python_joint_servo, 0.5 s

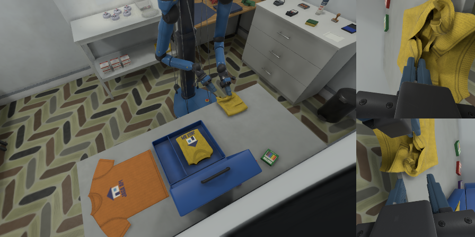R joints -32 -28 121 -23 -39 -51, 411 -71 861, 81 22 -55, 57 -4 82, 40. L joints -31 -16 101 -36 -24 -47, 487 32 826, 87 -25 -42, -42 5 -91, 6. Torso joints 681. Base. Camera 1086 -680 1823, -51 21 -83, 48 87 -8
right.servo_j([-0.564, -0.495, 2.109, -0.398, -0.687, -0.894])
right.gripper.move(0.040)
left.servo_j([-0.545, -0.282, 1.760, -0.623, -0.423, -0.813])
left.gripper.move(0.006)
torso.move(0.681)
base.move(0.000, 0.000, 0.000)

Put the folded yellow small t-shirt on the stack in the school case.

right.servo_j([-0.565, -0.495, 2.109, -0.400, -0.688, -0.893])
left.servo_j([-0.565, -0.316, 1.786, -0.666, -0.429, -0.764])
left.gripper.move(0.007)
